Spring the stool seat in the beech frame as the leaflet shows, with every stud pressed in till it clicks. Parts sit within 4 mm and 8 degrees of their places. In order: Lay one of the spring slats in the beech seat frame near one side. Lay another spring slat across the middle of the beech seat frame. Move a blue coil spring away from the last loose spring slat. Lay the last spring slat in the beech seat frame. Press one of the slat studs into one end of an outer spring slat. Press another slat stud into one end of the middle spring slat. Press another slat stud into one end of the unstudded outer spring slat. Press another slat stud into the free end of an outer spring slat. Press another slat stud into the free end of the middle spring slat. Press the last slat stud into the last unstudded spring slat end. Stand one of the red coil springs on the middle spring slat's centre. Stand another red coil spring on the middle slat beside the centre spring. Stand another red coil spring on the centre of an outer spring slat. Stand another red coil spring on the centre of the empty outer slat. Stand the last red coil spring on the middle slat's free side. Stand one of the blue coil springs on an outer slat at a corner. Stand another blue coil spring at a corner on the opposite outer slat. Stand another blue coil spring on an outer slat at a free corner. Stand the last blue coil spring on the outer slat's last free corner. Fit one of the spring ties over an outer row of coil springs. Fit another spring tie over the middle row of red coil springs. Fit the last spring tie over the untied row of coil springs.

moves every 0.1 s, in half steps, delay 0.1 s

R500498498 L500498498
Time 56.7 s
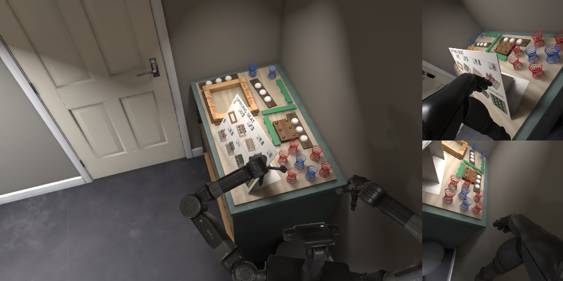C552 R612826425500600500516500599096t515488623i521606624m504606625r487607622l472604602e653772336 L525837465500600500484500401096t515512623i521394624m504394625r487393622l472396602e452822419

E510504
E534516
E568531
E601546
E623556
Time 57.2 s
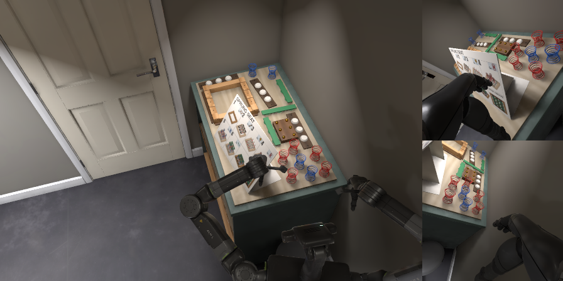C552 R612826425500600500516500599096t515488623i521606624m504606625r487607622l472604602e653772336 L525837465500600500484500401096t515512623i521394624m504394625r487393622l472396602e452822419

E627558
E614552
E586539
hold
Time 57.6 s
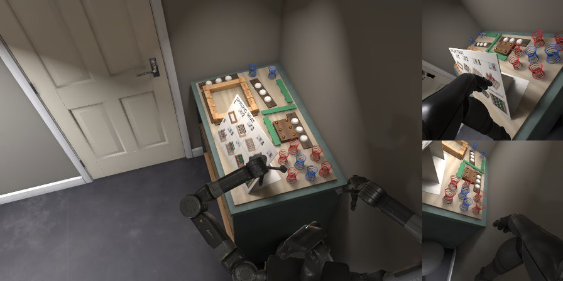C552 R612826425500600500516500599096t515488623i521606624m504606625r487607622l472604602e653772336 L525837465500600500484500401096t515512623i521394624m504394625r487393622l472396602e452822419

hold
hold
hold
hold
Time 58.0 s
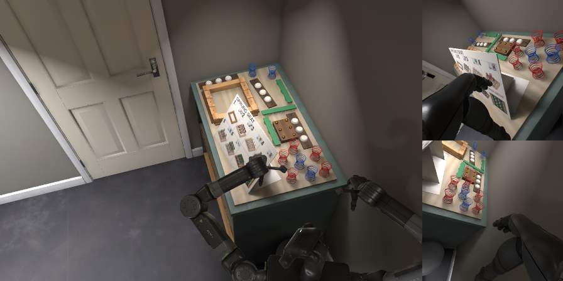C552 R612826425500600500516500599096t515488623i521606624m504606625r487607622l472604602e653772336 L525837465500600500484500401096t515512623i521394624m504394625r487393622l472396602e452822419

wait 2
R500496497 L500496497
R499488496e504492499 L500486497e505502503
R501474494e504480499 L499472496e508496504
R501460494503500500500e503464497 L501458494503500500500e510486502
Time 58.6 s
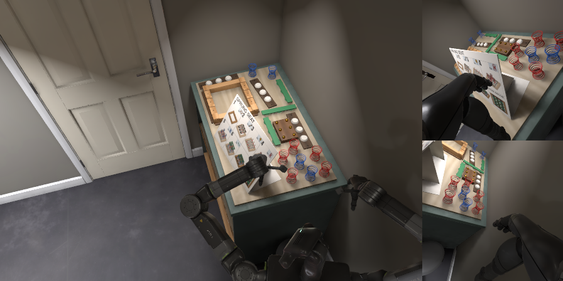C552 R611825425500600500516500599096t515488623i521606624m504606625r487607622l472604602e654772336 L525836465500600500484500401096t515512623i521394624m504394625r487393622l472396602e452822419

R501450494e502456499 L501448494e510474500
R499440496e499452498 L499440496e514468499
R500442497e497452500 L500444497e514466499
R500450500e497452500 L500452500e510466497
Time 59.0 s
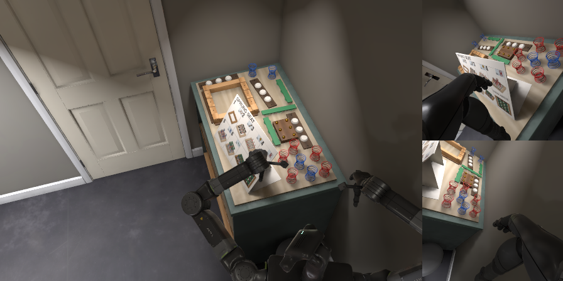C552 R611814424500600501516499599096t515488623i521606624m504606625r487607622l472604602e654764335 L524825464500600501484501401096t515512623i521394624m504394625r487393622l472396602e455817419

R500456500e497452500 L500456500e507466497
R500456500e497452500 L500454500e507464497
R502454499e497452500 L502454499e507464497
R502454499e498452501 L502454499e507464497
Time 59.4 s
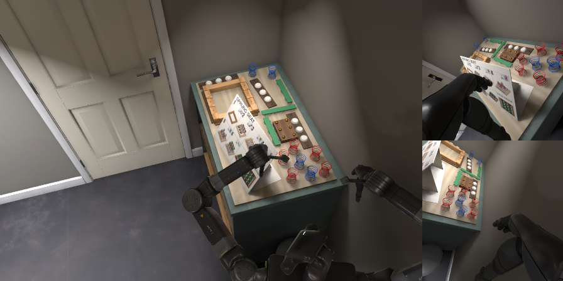C552 R611805425500600501516499599096t515488623i521606624m504606625r487607622l472604602e654754335 L524816464500600501484501401096t515512623i521394624m504394625r487393622l472396602e457810418

R500454500e498450501 L500454500e507462497
R500452500e497450503 L500452500e509462498
R500452500e496450501 L500452500e509462498
R500452500e498452501 L500452500e510464500
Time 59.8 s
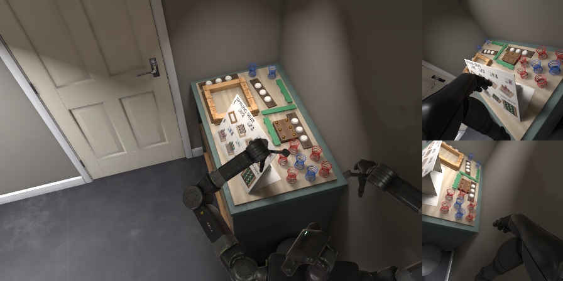C552 R612796425500600501516499599096t515488623i521606624m504606625r487607622l472604602e653744335 L524807464500600501484501401096t515512623i521394624m504394625r487393622l472396602e458803418

R501454502e498452504 L500454500e508466501
R501452502500500500500e500454503 L500454500499500498500e511466501
R500456500e500454503 L503458500e511470504
R500466500e500454503 L502466499e510476502
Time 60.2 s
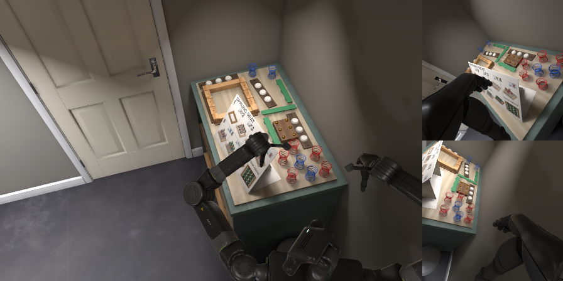C552 R612787425500600501516499599096t515488623i521606624m504606625r487607622l472604602e653735335 L525798464501600500484500401096t515512623i521394624m504394625r487393622l472396602e460796418

R502480499e501468504 L500480500e508488504
R502492499498500501500 Le508500504
hold
hold
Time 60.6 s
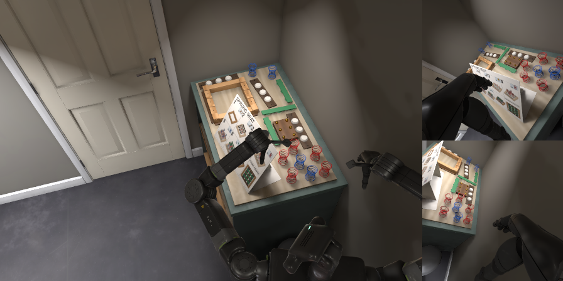C552 R612784425500600500516500599096t515488623i521606624m504606625r487607622l472604602e653728336 L525795465501600500484500401096t515512623i521394624m504394625r487393622l472396602e461793418

hold
hold
L500496497
B500501504
B500503512
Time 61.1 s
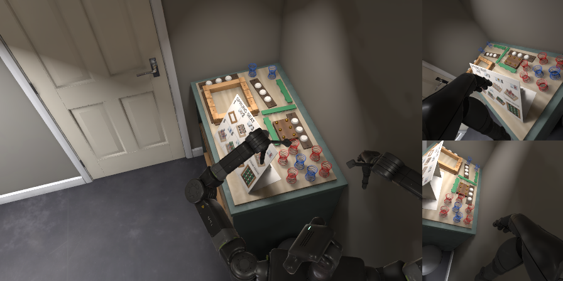C552 R612784425499600500516500599096t515488623i521606624m504606625r487607622l472604602e654729336 L525794465501600500484500401096t515512623i521394624m504394625r487393622l472396602e462794419

B500505524
B501507535
L496498498500500500500 B501509546
B500512555
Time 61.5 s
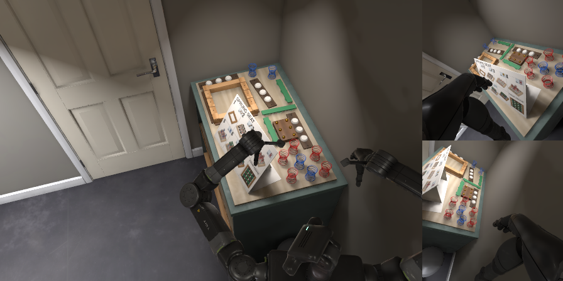C552 R605784429499600500510500600096t515488623i521606624m504606625r487607622l472604602e651729343 L515794463500600500490500400096t515512623i521394624m504394625r487393622l472396602e455794413

B500514564
R495496496 B500515570
B500516576
B500516580
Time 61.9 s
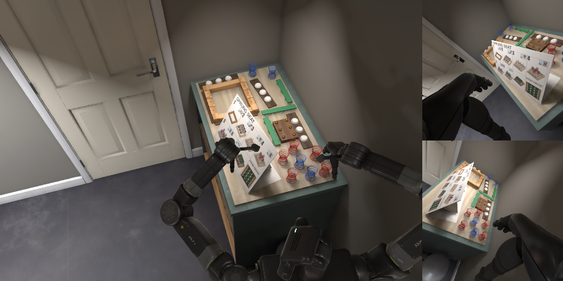C552 R581784438499600500492500600096t515488623i521606624m504606625r487607622l472604602e643729361 L487794455500600500508500400096t515512623i521394624m504394625r487393622l472396602e437793395

B500517582
B500517583
B500517581
B501516578
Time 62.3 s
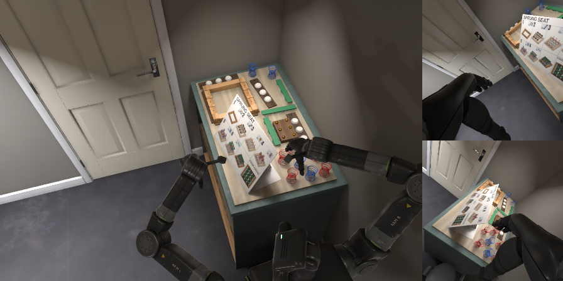C552 R549784442500600500469500595096t515488623i521606624m504606625r487607622l472604602e627729382 L454794437500600500531500405096t515512623i521394624m504394625r487393622l472396602e419793367

B501515573
B500514566
B500513560
B500511550
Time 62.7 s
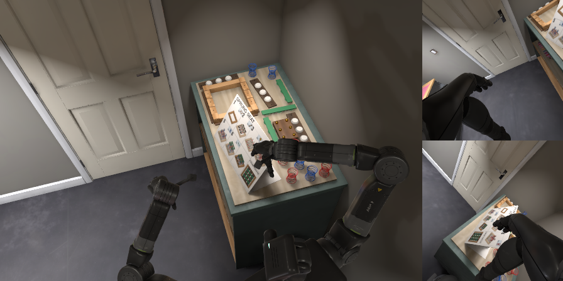C552 R519784440500600500449500586096t515488623i521606624m504606625r487607622l472604602e608729398 L427795415500600500551500414096t515512623i521394624m504394625r487393622l472396602e408793339

B500508541
B500506530
R506498501500500500500 B501504519
hold
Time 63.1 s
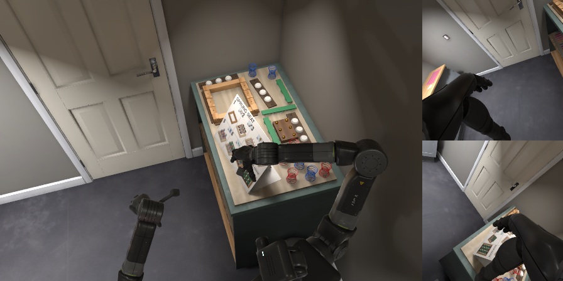C552 R502784435500600500439500579096t515488623i521606624m504606625r487607622l472604602e596729405 L414794398500600501561500421096t515512623i521394624m504394625r487393622l472396602e405793321

hold
hold
hold
R502498498
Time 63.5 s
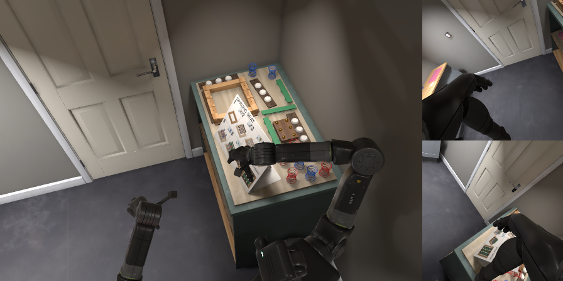C552 R501784435500600500438500578096t515488623i521606624m504606625r487607622l472604602e595729405 L413794397500600500562500422096t515512623i521394624m504394625r487393622l472396602e405793320

hold
hold
L500498498
hold
hold
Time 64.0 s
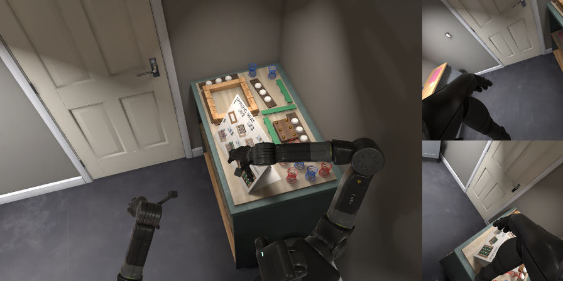C552 R501784435500600500438500578096t515488623i521606624m504606625r487607622l472604602e595729405 L413794397500600500562500422096t515512623i521394624m504394625r487393622l472396602e405793320

hold
B503501500
B511505500
B521510500
B532515500
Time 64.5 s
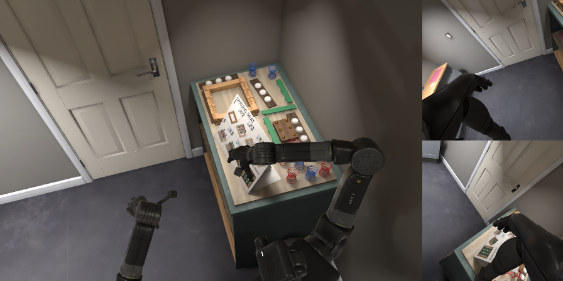C552 R500783435499600500438500578096t515488623i521606624m504606625r487607622l472604602e593729406 L412794398500600501562501422096t515512623i521394624m504394625r487393622l472396602e403793320

B542519500
B549522500
B555525500
B558526501
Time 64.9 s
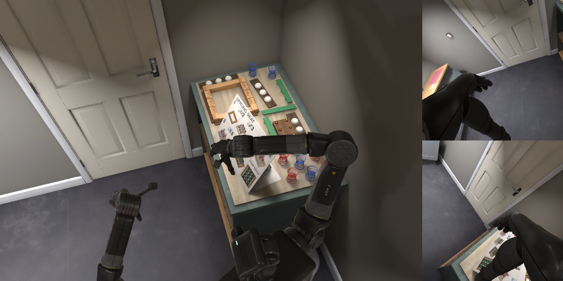C552 R480784445500600500438500578096t515488623i521606624m504606625r487607622l472604602e577729415 L393795408500600500562500422096t515512623i521394624m504394625r487393622l472396602e387794329

B560527501
B558527500
B555525500
B550523500
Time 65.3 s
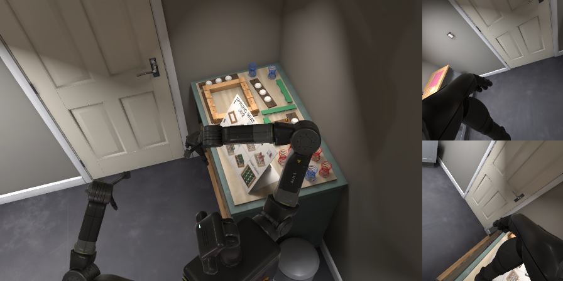C552 R459784456500600500438500578096t515488623i521606624m504606625r487607622l472604602e553729427 L371794418500600500562500422096t515512623i521394624m504394625r487393622l472396602e363793341

B544520500
B535516500
B525511500
B515507500
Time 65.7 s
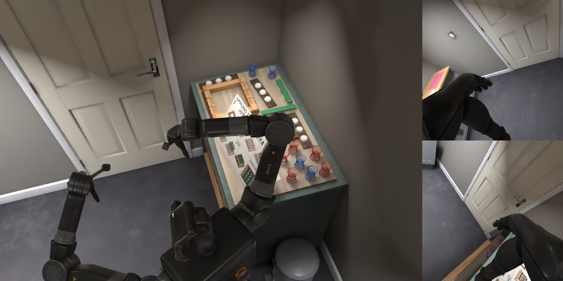C552 R438784466500600500438501578096t515488623i521606624m504606625r487607622l472604602e535729436 L351795428501600500562500422096t515512623i521394624m504394625r487393622l472396602e345793350

B505503499
B501502496
B502504491
B504507485
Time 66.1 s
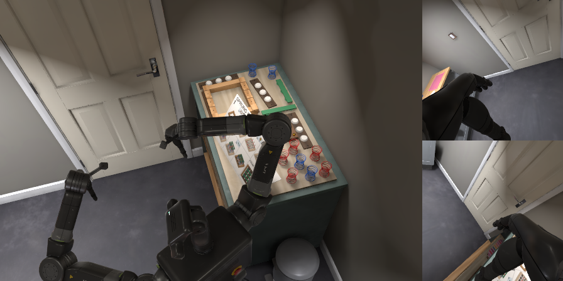C552 R438783467500600500438500579096t515488623i521606624m504606625r487607622l472604602e532729437 L350794429500600501562500421096t515512623i521394624m504394625r487393622l472396602e341793352

B506510479
B508513473
B510515468
B511517464
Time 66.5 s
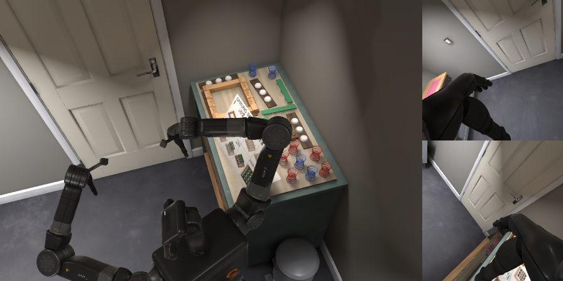C552 R439784468500600500443500582096t515488623i521606624m504606625r487607622l472604602e531729433 L349794437500600500557500418096t515512623i521394624m504394625r487393622l472396602e336793359

B512519459
B513522453
B515524449
B517526444
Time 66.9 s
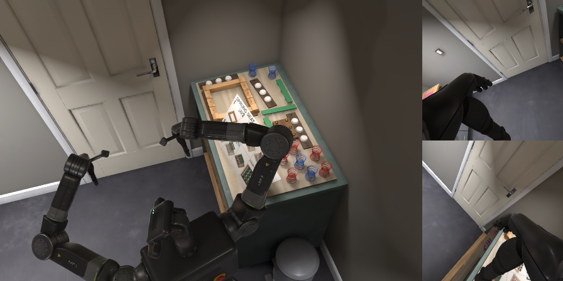C552 R443784470500600500454500589096t515488623i521606624m504606625r487607622l472604602e530729424 L350794450500600500546500411096t515512623i521394624m504394625r487393622l472396602e327793373

B518528440
B519530436
B521532432
B522533429
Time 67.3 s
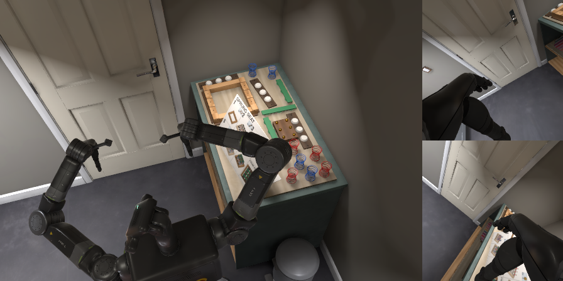C552 R448784471500600500471500596096t515488623i521606624m504606625r487607622l472604602e526729411 L353794468500600500529500404096t515512623i521394624m504394625r487393622l472396602e317793396

B523534425
B525536422
B525537420
B526538418
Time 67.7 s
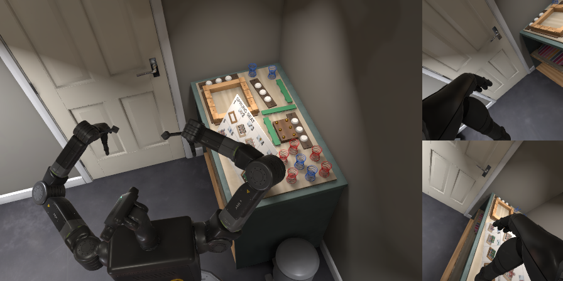C552 R454783471500600500490500599096t515488623i521606624m504606625r487607622l472604602e518729396 L360794486500600500510500401096t515512623i521394624m504394625r487393622l472396602e311793426

B526538416
B527539414
B527540413
B528540412
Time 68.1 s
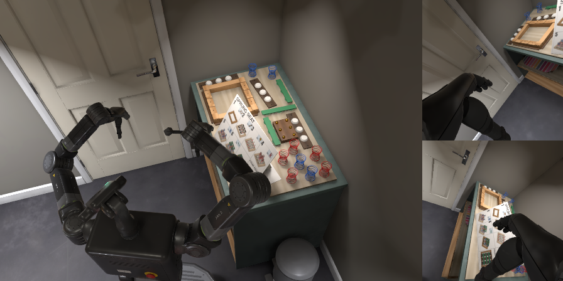C552 R462784470500600500517500599096t515488623i521606624m504606625r487607622l472604602e505729382 L376794510500600500483500401096t515512623i521394624m504394625r487393622l472396602e312793461

B529541409
B529541409
B528542410
B528541412
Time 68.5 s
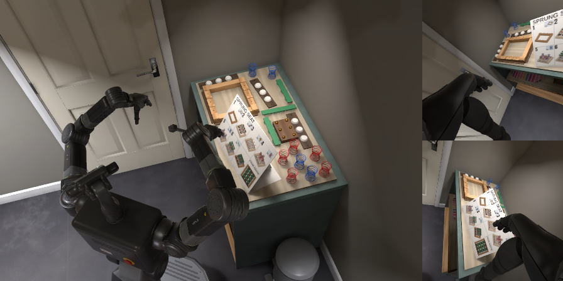C552 R470784466500600500542500591096t515488623i521606624m504606625r487607622l472604602e488729370 L397794528500600500458500409096t515512623i521394624m504394625r487393622l472396602e322793497

B528540412
B528539412
B527540413
B527539415
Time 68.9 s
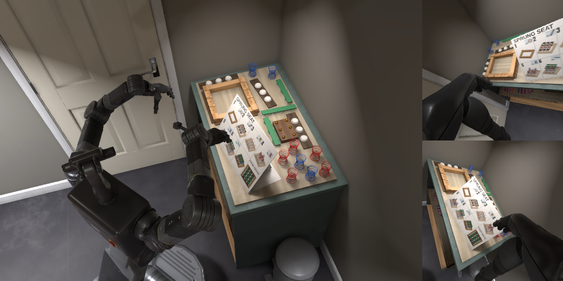C552 R476783461500600500564500577096t515488623i521606624m504606625r487607622l472604602e469729364 L421794539500600500436500423096t515512623i521394624m504394625r487393622l472396602e341793528

B526538417
B525537419
B524536422
B523534426
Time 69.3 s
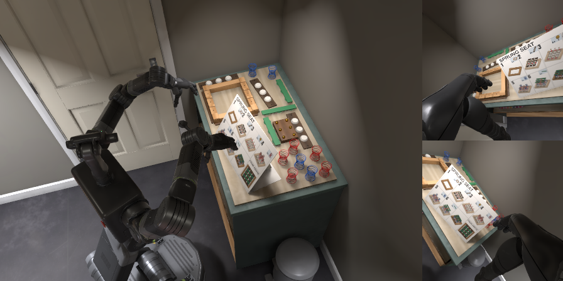C552 R480784456500600500579500562096t515488623i521606624m504606625r487607622l472604602e450729362 L443794544500600500421500438096t515512623i521394624m504394625r487393622l472396602e366793553

B522533428
B520531433
B520530436
B518528440
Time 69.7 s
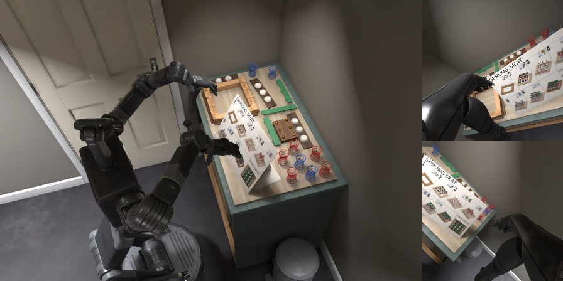C552 R483784450500600500591500542096t515488623i521606624m504606625r487607622l472604602e434729364 L467794544500600500409500458096t515512623i521394624m504394625r487393622l472396602e391793569

B517526444
B515524449
B514522453
B512519458
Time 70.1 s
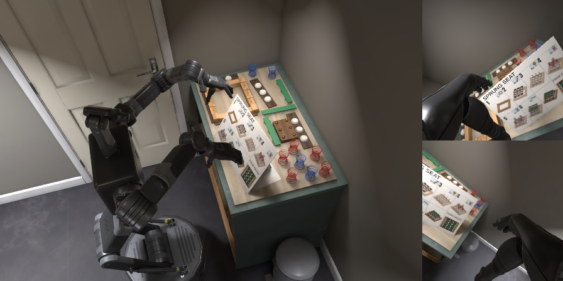C552 R484784445500600500596500527096t515488623i521606624m504606625r487607622l472604602e422729369 L484794540500600500404500473096t515512623i521394624m504394625r487393622l472396602e413793577

B511517463
B509515469
B508513475
B506510480
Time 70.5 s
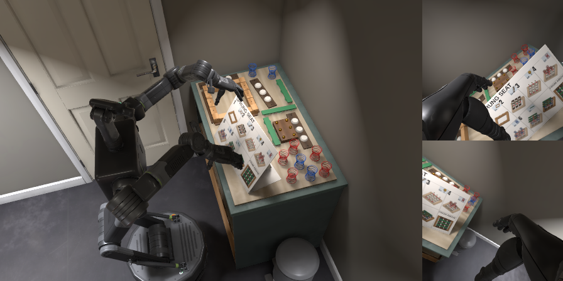C552 R485784441500600500599500517096t515488623i521606624m504606625r487607622l472604602e414729373 L494794537500600500401500483096t515512623i521394624m504394625r487393622l472396602e429793581

B504507485
B503504490
B501502495
hold
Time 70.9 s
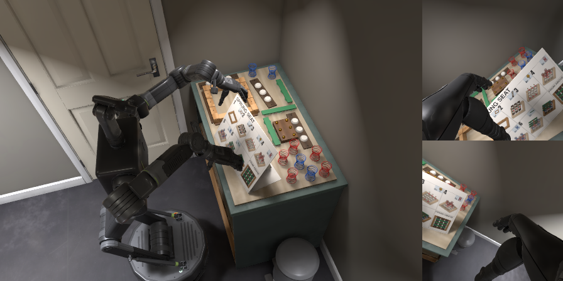C552 R485784440500600500599500513096t515488623i521606624m504606625r487607622l472604602e411729375 L498794535500600500401500487096t515512623i521394624m504394625r487393622l472396602e435793582

hold
hold
hold
hold
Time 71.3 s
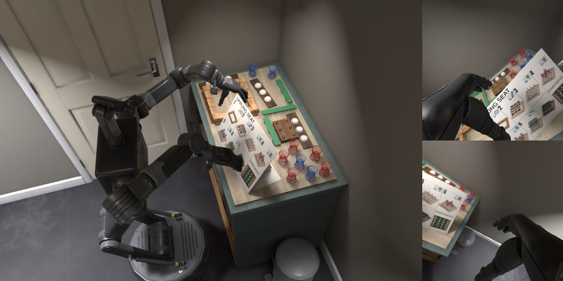C552 R484784440500600500599500513096t515488623i521606624m504606625r487607622l472604602e410729375 L497794534500600500401500487096t515512623i521394624m504394625r487393622l472396602e436793582

B499502496
B498507487
B497513477
B495519466
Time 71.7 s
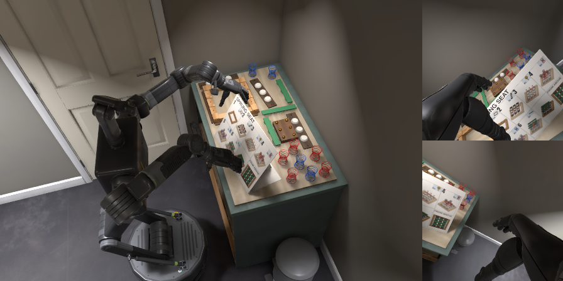C552 R484784439500600500599500511096t515488623i521606624m504606625r487607622l472604602e409729375 L498794533500600500401500489096t515512623i521394624m504394625r487393622l472396602e437793582

B494524458
B493530448
B492534441
B491537434
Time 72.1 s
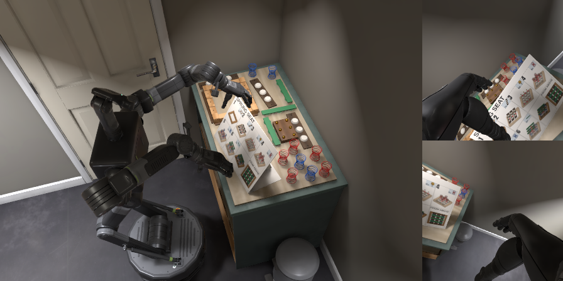C552 R474784436500600500600500497096t515488623i521606624m504606625r487607622l472604602e394728382 L502794527500600500400500503096t515512623i521394624m504394625r487393622l472396602e446793584

B491540428
B490544422
B490546420
B490547417
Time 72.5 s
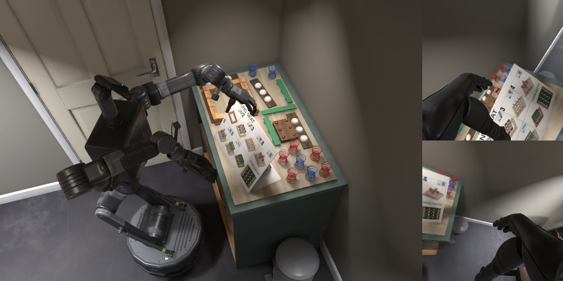C552 R461784434500600500598500479096t515488623i521606624m504606625r487607622l472604602e370729397 L505794518500600500402500521096t515512623i521394624m504394625r487393622l472396602e463793584

B490548415
B490548416
B490547418
B490544422
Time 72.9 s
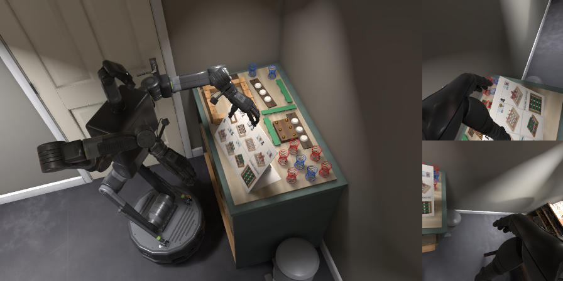C552 R442784435500600500588500453096t515488623i521606624m504606625r487607622l472604602e346729421 L507794505500600500412500547096t515512623i521394624m504394625r487393622l472396602e482793580

B490542424
B491540429
B492536436
B492532444
